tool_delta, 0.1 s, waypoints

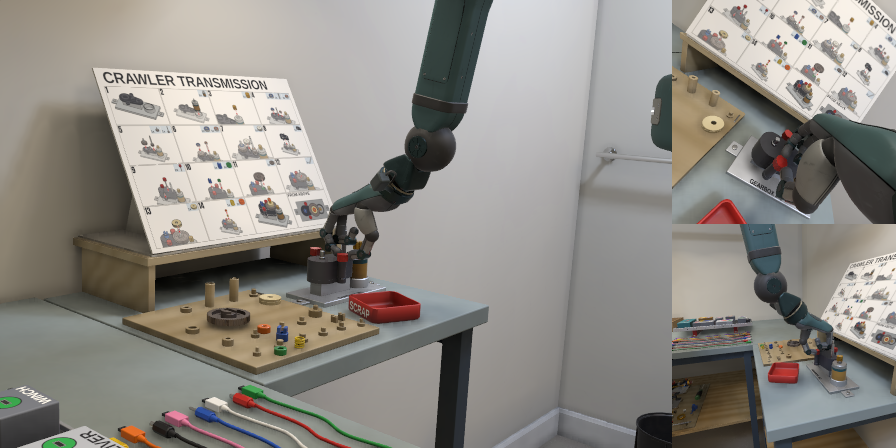R 24 270 1243, -15 99 -3, -69 -8 72, 2, tips 9 34 106, 20 59 108, 7 44 70. Base. Camera 336, 1 17 99, 100 -5 0

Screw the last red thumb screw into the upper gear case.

R501500502500500499498t511501498i499499499m500500500 B500500501
